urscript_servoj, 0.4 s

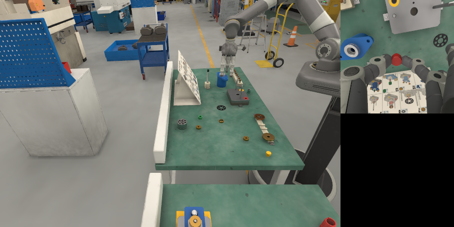R joints 31 44 63 102 -65 74 -85, 581 136 1057, 0 0 -100, -38 92 0, 16, tips 0 -22 175, 30 99 175, 0 17 177, -30 99 175. Torso joints 840. Base. Camera 73 1357 1587, 54 -62 -57, -78 -62 -6
servoj([0.5422, 0.7736, 1.1043, 1.7877, -1.1375, 1.2862, -1.4799])
rq_move(229)
set_thumb([0.000, -0.022, 0.175])
set_index([0.030, 0.099, 0.175])
set_middle([0.000, 0.017, 0.177])
set_ring([-0.030, 0.099, 0.175])
set_torso([0.840])
set_base([0.000, 0.000, 0.0000])

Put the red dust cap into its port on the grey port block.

servoj([0.5455, 0.7762, 1.1034, 1.7857, -1.1364, 1.2858, -1.4852])
rq_move(254)
set_thumb([0.000, -0.010, 0.171])
set_middle([0.000, -0.002, 0.169])
set_base([-0.020, 0.000, 0.0394])
